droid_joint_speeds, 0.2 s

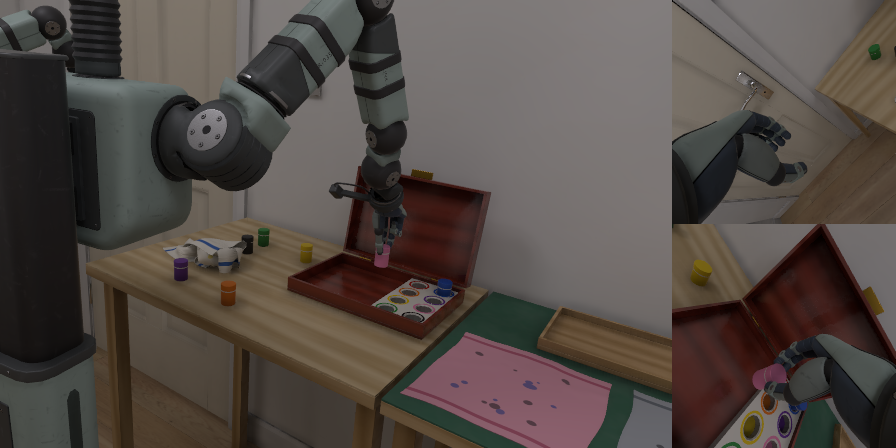R joints 149 20 -22 129 -15 17 -33, 444 -326 113, 1 -1 -100, 100 4 1, 22, tips 12 22 104, 20 56 105, 5 57 105, -9 36 47. L joints 159 81 50 113 77 -7 -68, 438 383 260, 0 0 -100, -98 20 0, 36, tips 13 -15 104, 18 -64 105, 4 -64 105, -10 -64 102. Torso joints 690. Base. Camera -525 -651 470, 87 39 -30, 43 -90 8

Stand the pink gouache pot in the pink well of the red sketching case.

[0.25, 0.43, -0.67, -0.09, -0.24, -0.25, -0.54, 0.91, 0.000, 0.000, 0.000, 0.000, 0.000, 0.000, 0.000, 0.000, 0.000, 0.000, 0.000, 0.000, 0.00, 0.00, 0.00, 0.00, 0.00, 0.00, 0.00, 0.54, 0.000, 0.000, 0.000, 0.000, 0.000, 0.000, 0.000, 0.000, 0.000, 0.000, 0.000, 0.000, 0.000, 0.000, 0.000, 0.00]
